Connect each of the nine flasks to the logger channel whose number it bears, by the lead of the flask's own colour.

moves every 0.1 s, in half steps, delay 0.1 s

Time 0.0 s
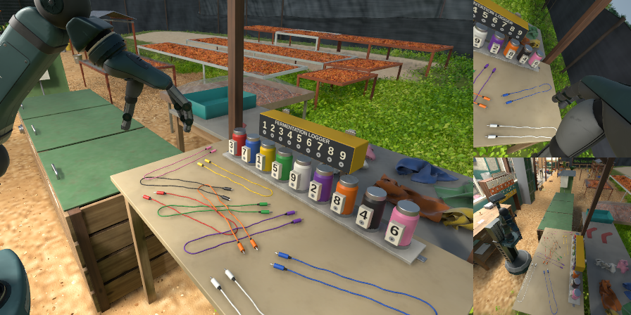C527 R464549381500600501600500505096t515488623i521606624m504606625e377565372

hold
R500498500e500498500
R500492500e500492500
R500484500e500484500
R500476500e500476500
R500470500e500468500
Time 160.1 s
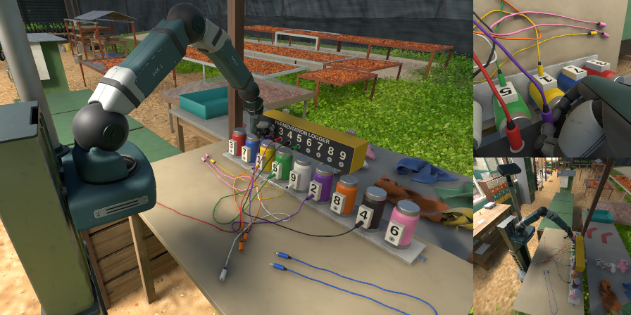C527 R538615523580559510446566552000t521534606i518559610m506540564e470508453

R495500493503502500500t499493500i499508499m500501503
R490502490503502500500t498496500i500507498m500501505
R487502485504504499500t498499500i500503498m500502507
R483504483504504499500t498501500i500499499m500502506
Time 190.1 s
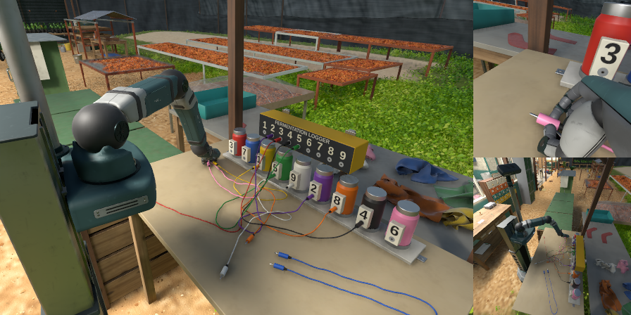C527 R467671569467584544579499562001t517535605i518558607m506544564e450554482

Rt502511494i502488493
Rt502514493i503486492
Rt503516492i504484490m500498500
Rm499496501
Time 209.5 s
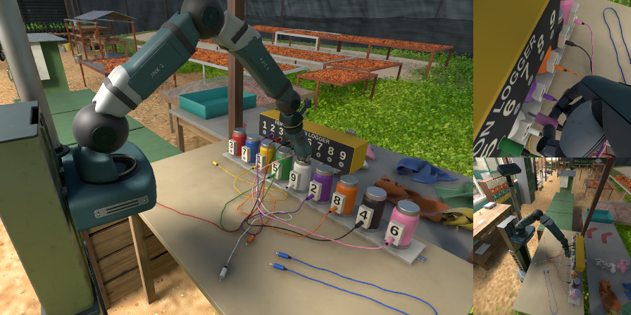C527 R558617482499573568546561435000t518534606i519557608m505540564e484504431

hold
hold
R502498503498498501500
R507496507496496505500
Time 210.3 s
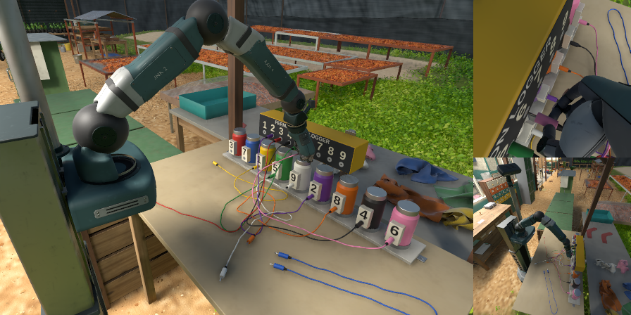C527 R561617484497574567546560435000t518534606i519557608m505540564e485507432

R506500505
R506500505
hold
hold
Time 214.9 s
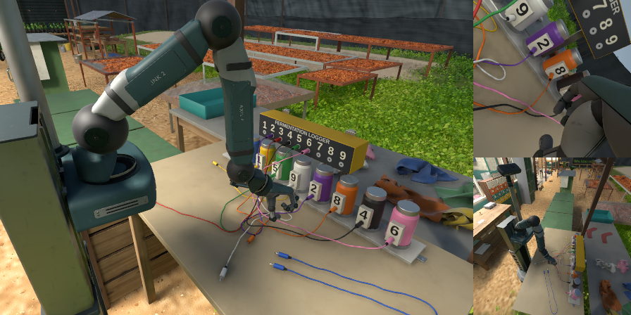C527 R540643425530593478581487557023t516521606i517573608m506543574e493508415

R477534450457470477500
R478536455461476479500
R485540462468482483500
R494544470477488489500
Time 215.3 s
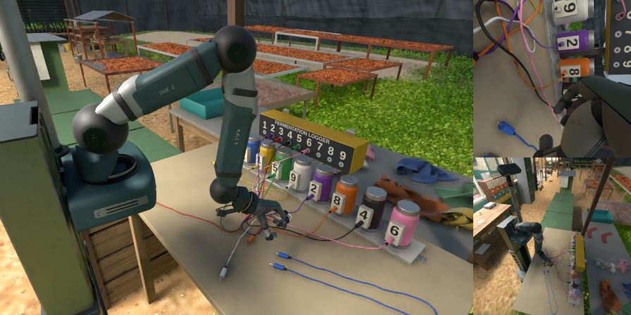C527 R536651413553574459564496577023t516521606i517573608m506543574e503523412

R502540482488496494500
R505530489496500498500
R504516495
hold
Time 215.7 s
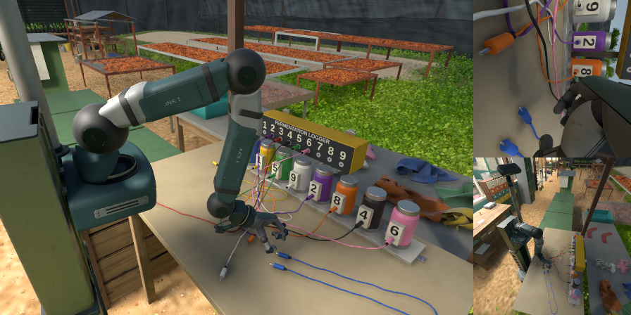C527 R537658410556570456563499578023t516521606i517573608m506543574e506530411

hold
hold
R523520498500502500500t501505500i500495500
R542538497
R532528497500502500500i500495500
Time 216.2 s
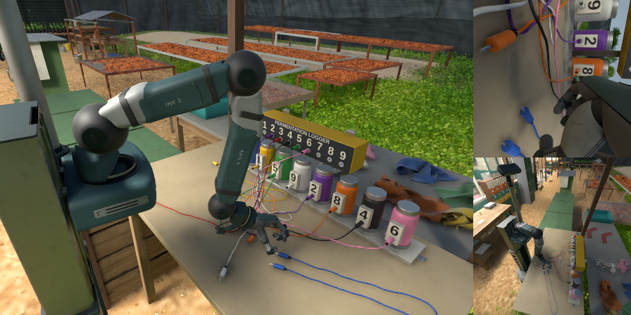C527 R538660410556570456563499578021t516522606i517572608m506543574e507533411

R512510499i500496500
R500516500
R503528500t500502500
R504530499t499500500i501498499
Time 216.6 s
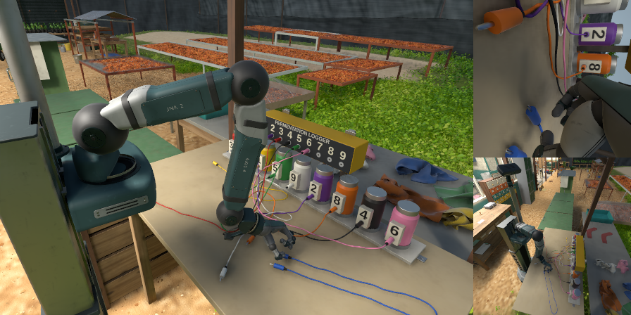C527 R543665409555570455564499577014t517526606i517567608m506543574e508537410

R500526500t500505498i501493497m500500498
R498514501t500501500i500498500m500501500
Rt501500501i499502501m500500501
hold
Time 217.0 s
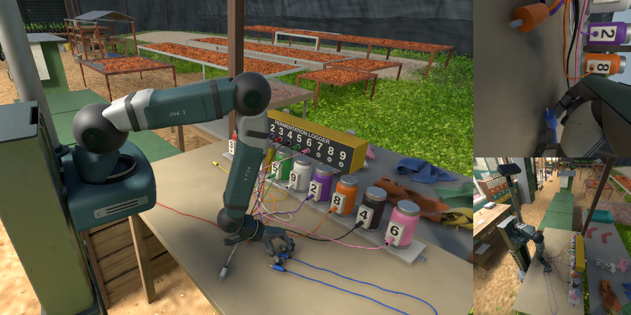C527 R543670409555570455564499577009t517529605i518563607m506544573e510543410

hold
hold
Rt501499501
R499500498501502502500t501501500
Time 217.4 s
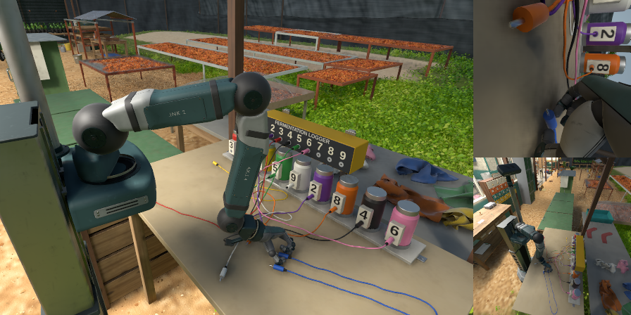C527 R543670410555570455564499577011t517528606i517566607m506543574e510543411

R496500498509508509500t501505498i501495498m500500499
R495500496514514517500t501512495i502489495m500500497
R498500497521522522500t502518492i503483491
R500498497527528525500t502514494i503487494m500500497
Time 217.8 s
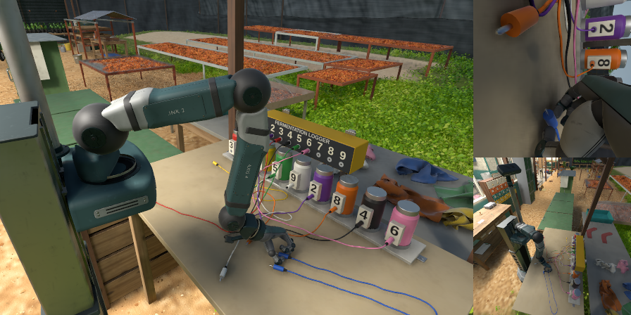C527 R542670409548576457568499573004t518533604i518561606m506543573e509540410

R502498499530532525500t501509497i502490496m500500497
R502500499529534524500t501504499i501494497m500500497
R500500500529536521500t500499501i499498499m500500497
R500500500530538518500t500497501i499499499m500500497
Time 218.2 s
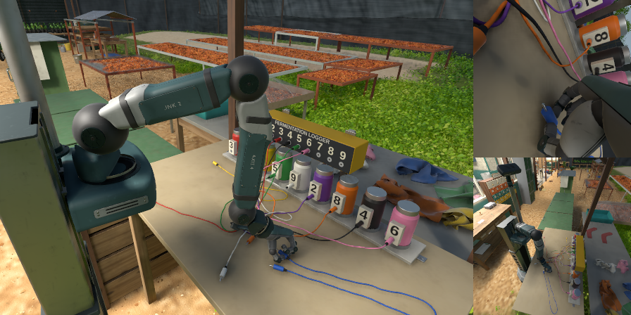C527 R541671409521593469585499552001t518536604i519561607m506544569e507532407

R500500497529538514500t500497502i499500500m500500497
R500502497529540509500t500498501i500501500
R499502498530540508500t500501500i500499500m500501500
R499500498529540506500t500501500m500500502
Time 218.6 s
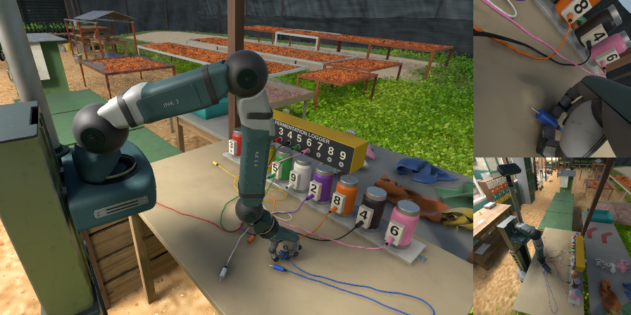C527 R541671409506599484596499528004t518533606i518561607m506544566e507531406

R499500498530540504500m500500503
R499500498530540501500m500500503
R499500498530540498500m500500503
R499502498529540496500i500500501m500500503
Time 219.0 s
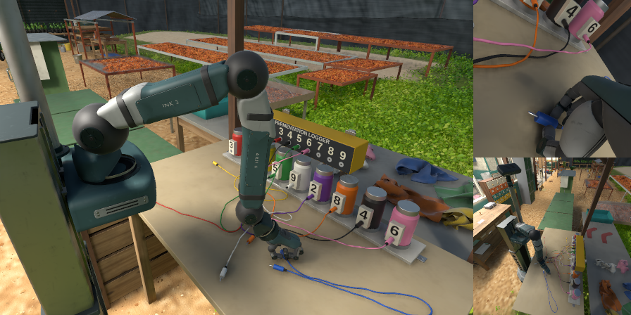C527 R540671410502600509600499493004t518533606i518561607m506544569e507531404

R499502498531540495500
R499500498530538491500m500500502
R499500498526532491500
R499502498520524493500t500500501
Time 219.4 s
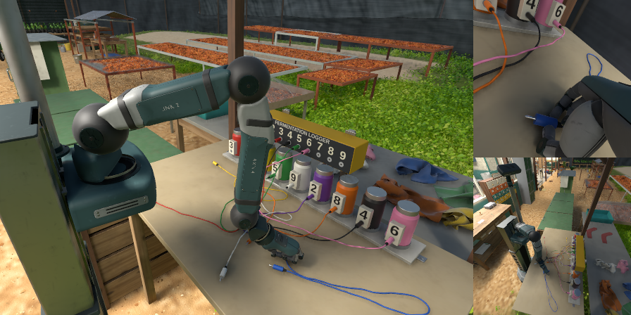C527 R540671411512595530593499464004t518533606i518561608m506543572e508535402

R500502500511512495500
R500500500503504498500
Rm500500501
Rt500500499
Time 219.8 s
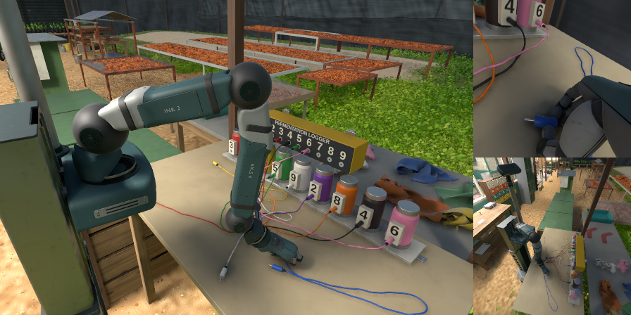C527 R541671411517592535590500457005t518533607i518561608m506543572e509536402

hold
hold
R500502503t500501500i500499499
R499502506499498498500t501505498i501496497m500500499
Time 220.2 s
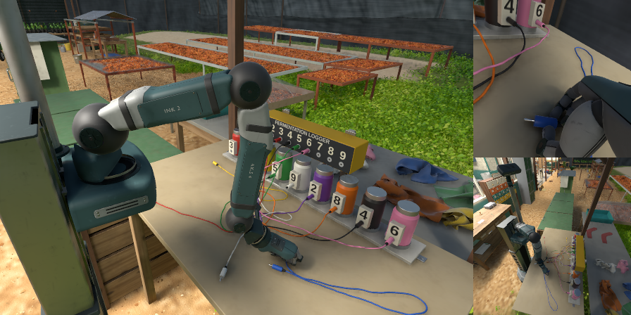C527 R541671411517592535590500457005t517533606i518561608m506543573e509536402

Rt501508497i501492496m500500497
R501502502500500500500t502510495i502490495
Rm500500497
Rt501510496m500500497
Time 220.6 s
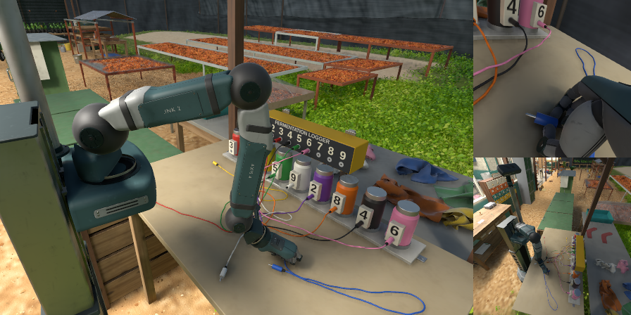C527 R541671412517592535591499458002t518535606i518559606m506543570e509536403

Ri501492497m500500497
Rt500511495i501491496m500500497
Rt500509495i501492497m500500497
Rt501512493i502490495m500500497
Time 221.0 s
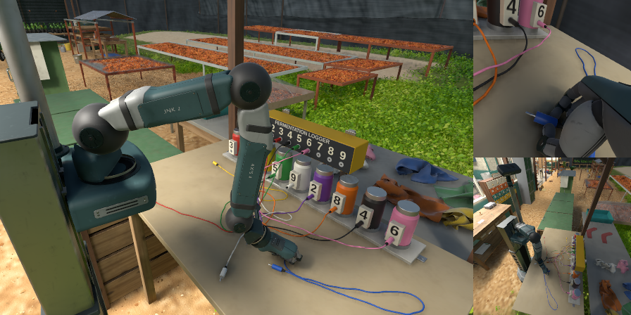C527 R541671412517592535591499458001t518535606i518559606m507543566e509536403

Rt501515491i503487493m500501498
Rt501514492m500501498
Rt500510495i501491496m500501498
Rt500509495i501492496
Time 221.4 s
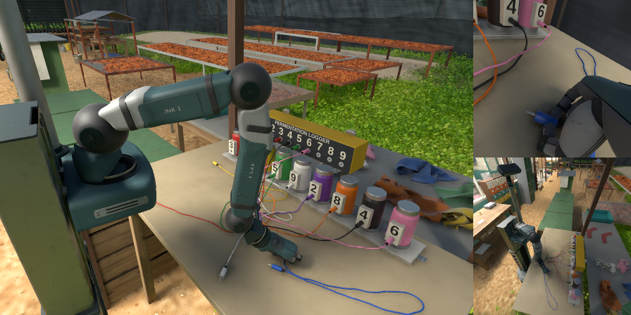C527 R541671412517592535591499458001t519536606i518559606m506544564e509536403

Rt501510494i502491496
Rt501512493i502489495
Rt501515491i503487493
Rt500513492i502489494m499496502
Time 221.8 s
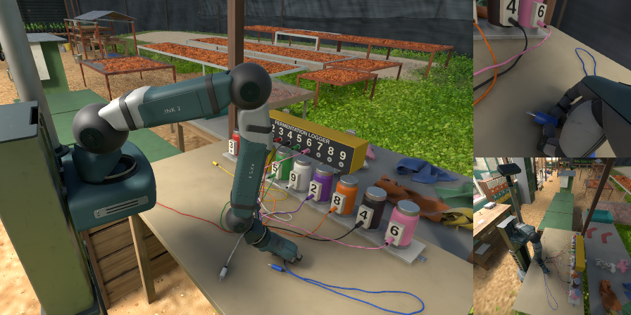C527 R541671412517592535591499458001t519536606i518559606m507545562e509536403

hold
hold
hold
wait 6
R500484500
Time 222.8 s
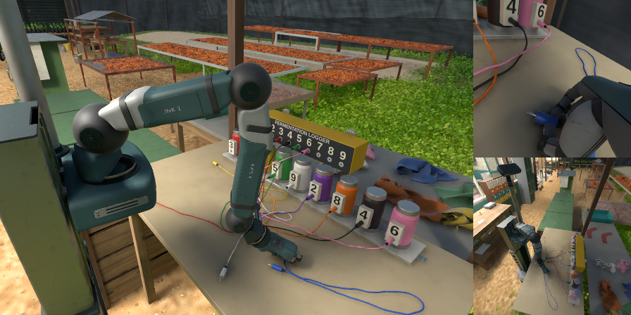C527 R541671412517592535591499458000t518536606i518559606m506541564e509536403

R500466503
R496450515504500502500
R489438530508500504500
R483426549510502507500
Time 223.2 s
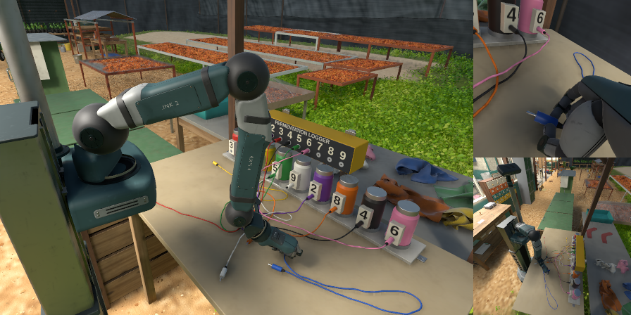C527 R540663414516592537590501457000t518536606i518559606m506541564e505526405

R478416562515502511500
R474412575516502513500
R473410580518502514500
R470412585516504516500
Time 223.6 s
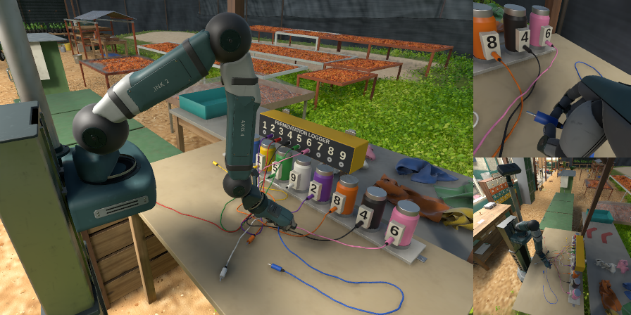C527 R535644428510588546589513457000t518536606i518559606m506541564e492506413

R465418589517504517500
R455436596517504520500
R446454604516504523500
R440474609516506526500
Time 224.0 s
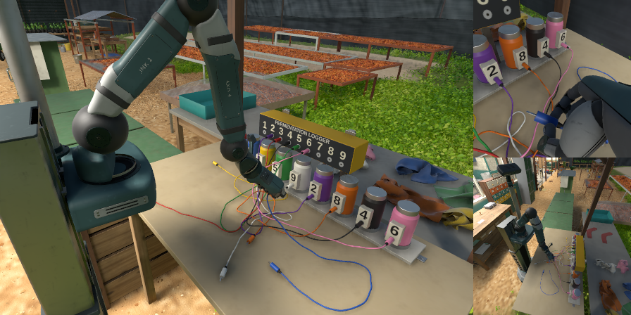C527 R527629445501583556586528456000t518536606i518559606m506541564e479494418

R434490611514508527500
R431496613511508526500
R429498611509508526500
R428498613504508527500
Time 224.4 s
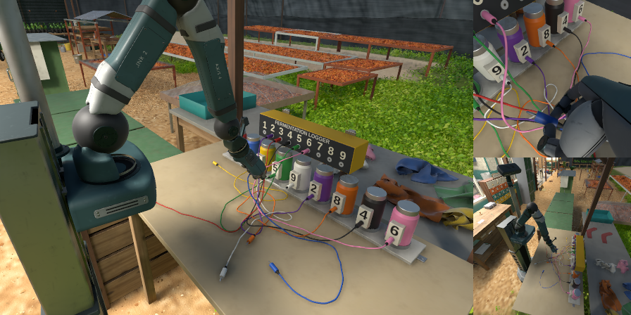C527 R512625471488575565574550455000t518536606i518559606m506541564e467491430

R429500614501508526500
R436510617500510524500
R447522619498514521500
R462538620497514520500
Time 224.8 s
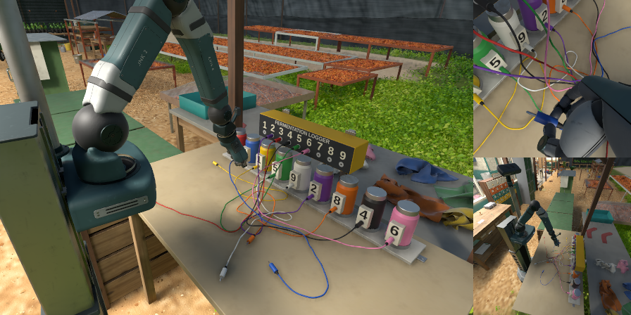C527 R497626495480572567560563451000t518536606i518559606m506541564e461494443

R476552618494514516500
R487562612495516513500
R494568609495516511500
R498566602494516509500
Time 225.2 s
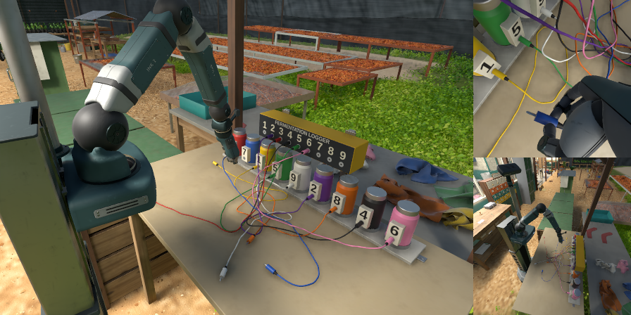C527 R493638519479572566546567441000t518536606i518559606m506541564e462511460

R503562594496516508500
R508558580496514505500
R515552566498510504500
R523544550498508501500
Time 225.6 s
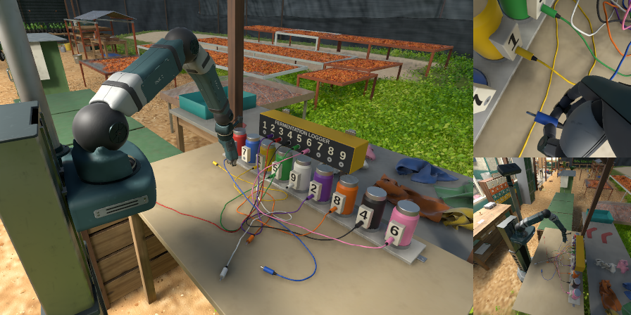C527 R494651539482574565535567434000t518536606i518559606m506541564e463530471

R527536535
R523528523500504500500
R518520514
R510510507
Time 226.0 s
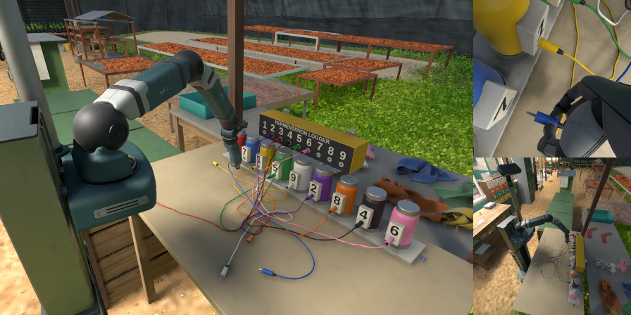C527 R499659546483574565532566432000t518536606i518559606m506541564e465541474

R504502502502500499500
hold
hold
R501498502508502497500
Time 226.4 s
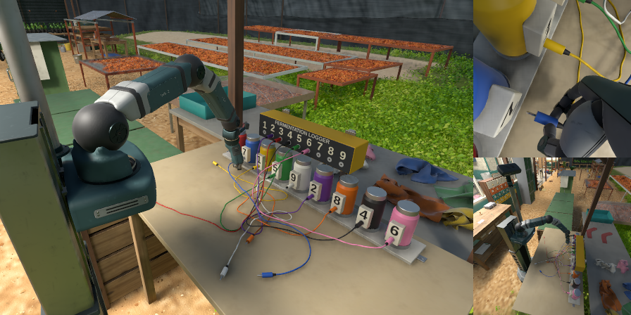C527 R500659547484574565532567433000t518536606i518559606m506541564e466541474

R502498503513502494500
R504498502513502494500
R504496502511502495500
R506498505
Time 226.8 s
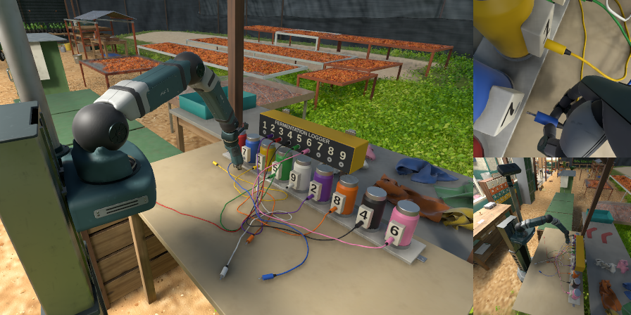C527 R501659548487569571534571438000t518536606i518559606m506541564e465539473

R509500506
R510500507
R510500507
R507500507
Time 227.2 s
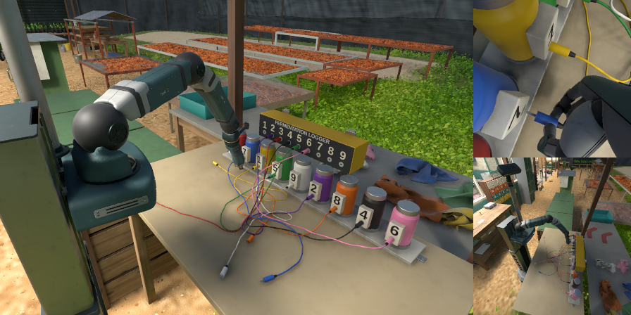C527 R503659549488568572534571439000t518536606i518559606m506541564e466541473

R506500505
R509498506
R510498507
hold
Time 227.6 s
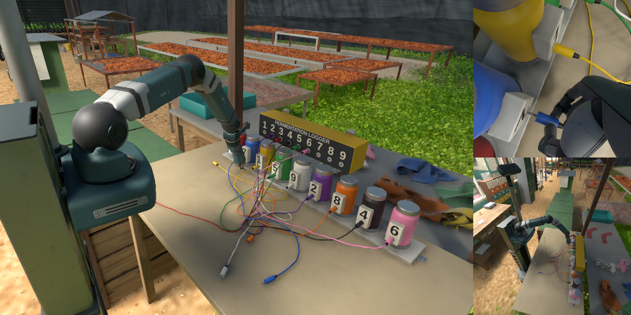C527 R504659550488568572534571439000t516536605i518559607m506541564e466542473

hold
hold
R496498498
R490498493
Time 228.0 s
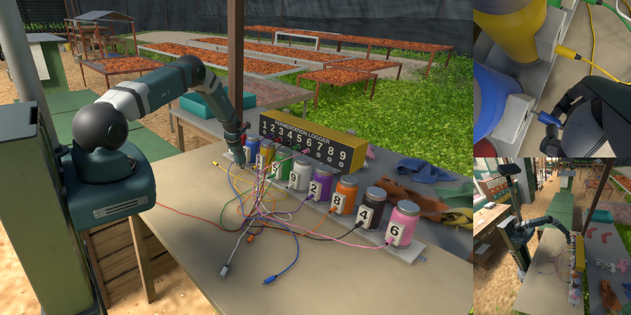C527 R504659550488568572534571439000t516537604i518559607m506541564e466541473

R486500490
R487500489
R494500495
hold
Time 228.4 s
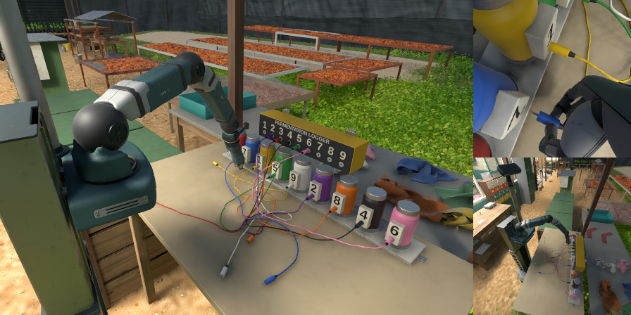C527 R502659548488568573534571439000t516537605i518559607m506541564e466539473

hold
hold
R501498502496496501500
R501496502490492503500
